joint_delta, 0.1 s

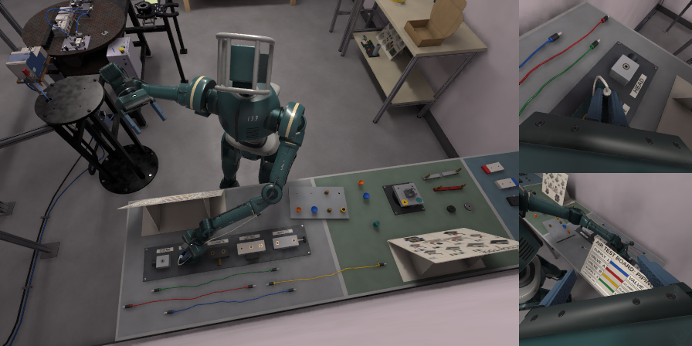R joints 62 79 -7 116 -49 87 -36, 329 -262 1362, 35 74 -58, 93 -19 32, 110. L joints 65 4 -81 50 51 -36 20, 669 -59 926, 59 -41 -70, -57 -82 0, 12. Torso joints 482. Base. Camera 768 309 2099, -46 -15 -88, -35 94 3

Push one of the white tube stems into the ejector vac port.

R504495494496495503500500 L490487498467506516482488 B500500500
